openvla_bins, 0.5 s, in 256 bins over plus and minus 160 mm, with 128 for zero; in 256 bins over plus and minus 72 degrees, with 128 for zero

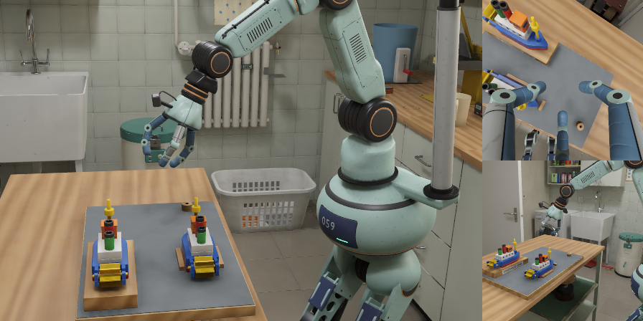R -181 -7 1454, -46 88 9, -22 -21 95, 60, tips 0 -38 146, 33 19 146, -33 19 146. Base. Camera 676, 3 -95 -31

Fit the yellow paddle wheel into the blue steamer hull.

122 128 140 125 127 130 108 128 128 128 128 128 128 128 128 128 128 128 128
